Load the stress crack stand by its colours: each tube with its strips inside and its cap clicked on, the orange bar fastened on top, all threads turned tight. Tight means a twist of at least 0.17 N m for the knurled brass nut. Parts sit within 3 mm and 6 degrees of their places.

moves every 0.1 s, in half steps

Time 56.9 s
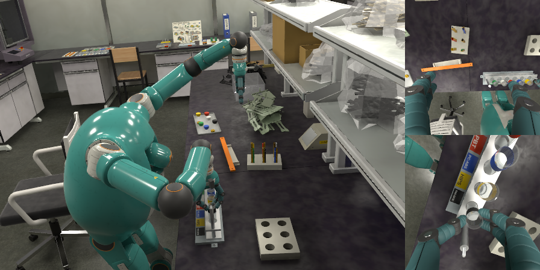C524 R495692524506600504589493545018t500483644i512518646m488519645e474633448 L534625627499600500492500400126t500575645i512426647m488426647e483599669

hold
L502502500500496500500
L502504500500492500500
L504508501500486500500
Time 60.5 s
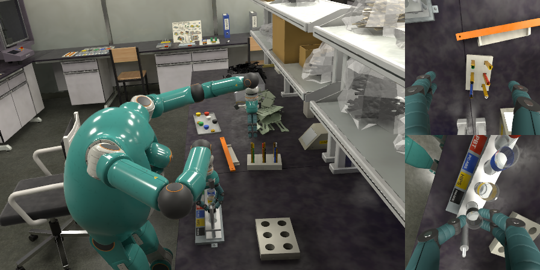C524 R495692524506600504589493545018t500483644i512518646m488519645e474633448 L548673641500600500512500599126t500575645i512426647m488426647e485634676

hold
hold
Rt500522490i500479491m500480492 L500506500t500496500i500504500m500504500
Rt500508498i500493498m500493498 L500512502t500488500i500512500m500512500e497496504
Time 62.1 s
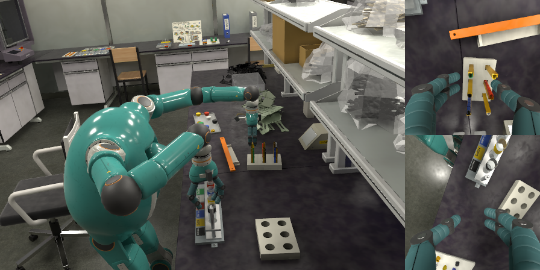C524 R493662488503600503589496545042t500470646i512529646m488529647e445614431 L547689642499600500513500599053t500541646i512471647m488471647e483638677

R498448407498500502500 L500516500t500489500i500511500m500511500
R496450405 L500518500t500488500i500506500m500506500
R496452407497500504500 L500516500t500487499i500504499m500504499
R498458411 L500514500t500493499
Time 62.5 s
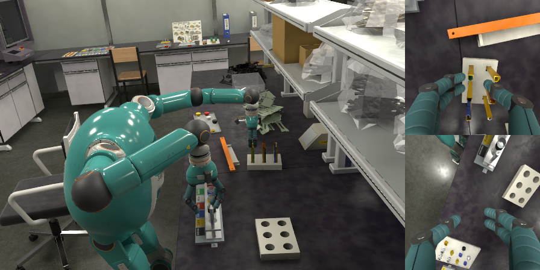C524 R492651467501600502589498546042t500470646i512529646m488529647e430608427 L547692642499600500513500599030t500527646i512480647m488480647e483640677

R497472427498500502500 Lt500492498i500508498m500508498
R497488447 Lt500497500i500501500m500501500
R499498474498500502500 L500500500t500496501
Lt500494498i500503499m500503499
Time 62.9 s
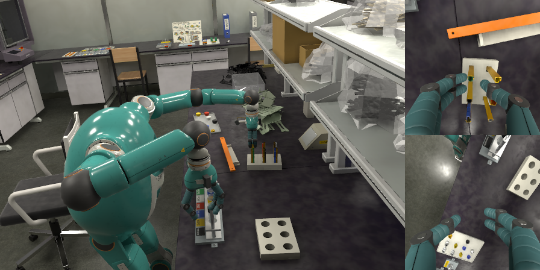C524 R492649458501600501589499546042t500470646i512529646m488529647e425606427 L547693642499600500513500599022t500522646i512482646m488482646e483640677

R502500500498500500500 Lt500485494i500510496m500510496
Lt500500501i500498501m500498501
L500502500
L500516500502500500500t500507503
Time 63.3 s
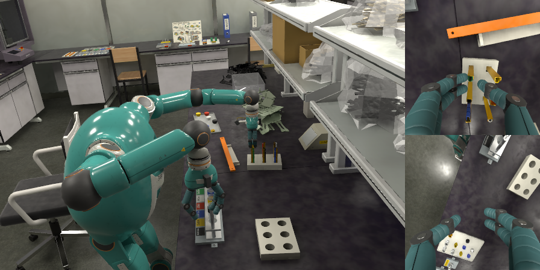C524 R492649458501600501589499546042t500470646i512529646m488529647e425606427 L547693642499600501513500599019t500519645i512483646m488483646e483640678

L500532498
L500528500
L498516500
L500506500
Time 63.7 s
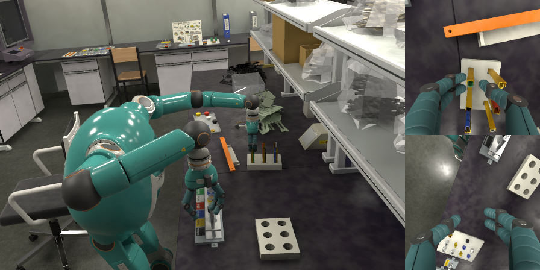C524 R492649458501600501589499546042t500470646i512529646m488529647e425606427 L547698642499600501513499599022t500520645i512481647m488481647e483642677

L500502500
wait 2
Lt500496500i500505500m500505500
Lt500495500i500506500m500506500
Li500506500m500506500
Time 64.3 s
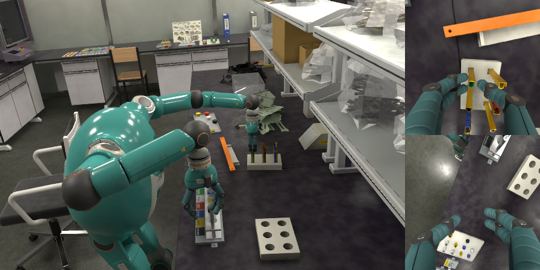C524 R492649458501600501589499546042t500470646i512529646m488529647e425606427 L547698642499600501513499599014t500517645i512485647m488485647e482642677

Lt500495500i500506500m500506500
Lt500495500
Lt500498499i500503499m500502499
L500496500t500497498i500504498m500503498
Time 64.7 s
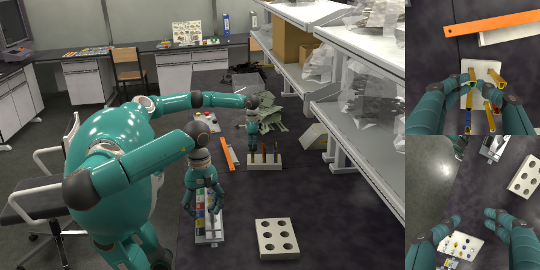C524 R492649458501600501589499546042t500470646i512529646m488529647e425606427 L547698642499600501513499599008t500514645i512488647m488490647e482642677

L500478500
L498452498500502500500t500495498i500506498m500504499
L491426491500510500500t500496499i500505499m500502500
L480412481500522500500
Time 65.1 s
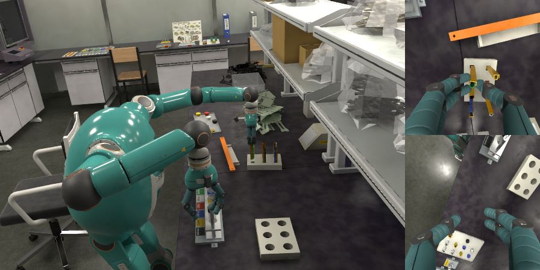C524 R492649458501600501589499546042t500470646i512529646m488529647e425606427 L546686641499600501518499598007t500514645i512489647m488491646e483638678

L468422468500540500500
L459440458500554500500
L455456458500560502500e495466505
L457468460500560502500e495468505
